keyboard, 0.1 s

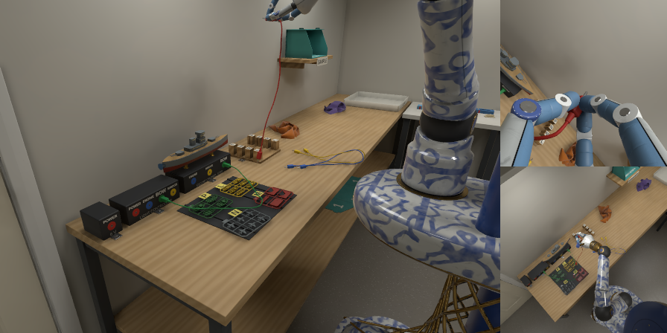R 64 -35 1037, -77 40 50, 31 -45 84, 5, tips 0 -14 146, 3 1 145, -12 8 146. Base. Camera 514, 0 41 91, 100 0 0

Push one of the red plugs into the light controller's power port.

> x5 B 0 2 0.0
